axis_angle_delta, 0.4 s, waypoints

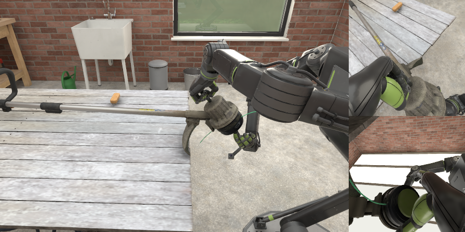R 347 -174 96, 66 -2 76, -14 98 15, 96, tips 15 -29 113, 21 123 113, 4 122 115, -13 123 111, -28 117 93. L 439 -192 211, -43 -17 -89, -84 43 33, 0, tips 21 -44 80, 18 -46 124, 6 -43 74, -10 -40 66, -22 -39 60. Camera 538 591 620, 3 -85 -52, -100 -4 0

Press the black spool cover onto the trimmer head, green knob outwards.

right position: -0.8 0.0 -1.0; thumb: 0.0 -0.1 -0.1; index: 0.0 0.0 0.0; middle: 0.0 0.0 0.0; ring: 0.0 0.0 0.0; little: 0.0 0.1 -0.2
left position: -0.4 0.0 -0.2; rotation: 0.39 0.59 -0.71 0.3; thumb: 0.0 -0.1 0.0; index: -0.1 -0.1 0.1; middle: 0.0 0.0 0.0; ring: 0.0 0.0 0.1; little: 0.0 0.0 0.0
